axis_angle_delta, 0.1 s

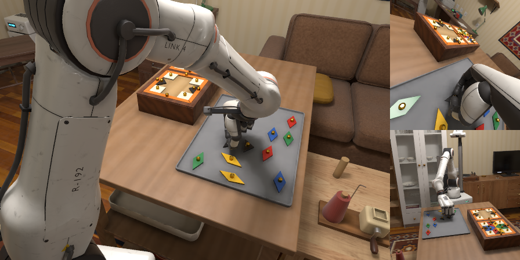R 560 -264 13, -1 -1 -100, 99 16 -1, 0, tips 24 52 155, 26 79 157, 9 62 103, -14 57 92, -30 56 83. Base. Camera -87 -218 578, 77 8 -63, 13 -99 3

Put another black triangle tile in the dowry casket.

position: 0.1 0.0 0.3; thumb: 0.0 0.2 -0.1; index: 0.0 -0.2 -0.1; middle: 0.0 0.0 -0.1; ring: 0.0 0.0 -0.2; little: 0.0 0.0 -0.1
base: 0.0 0.0 0.0
